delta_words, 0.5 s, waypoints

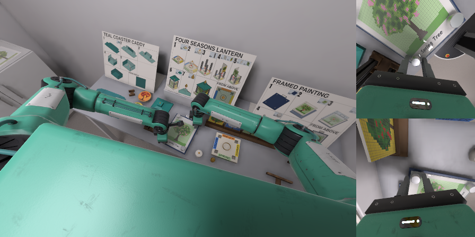R 105 734 388, 1 100 0, -12 0 -99, 35. L -76 735 296, 0 100 0, 3 0 -100, 35. Base. Camera 772, 0 87 50, 100 0 0

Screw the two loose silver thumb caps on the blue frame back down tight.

R left 1 ccw 22 L left 1 down 1 away 1 ccw 22 B500500500
